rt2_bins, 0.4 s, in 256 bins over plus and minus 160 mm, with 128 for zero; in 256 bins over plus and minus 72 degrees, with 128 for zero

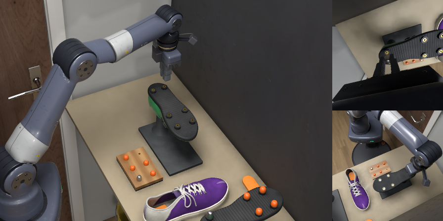R 520 352 250, 0 0 -100, 41 -91 0, 17. Camera 377 -1030 1442, 8 71 -70, 100 -7 4

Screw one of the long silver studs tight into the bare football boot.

0 127 129 105 128 128 129 255
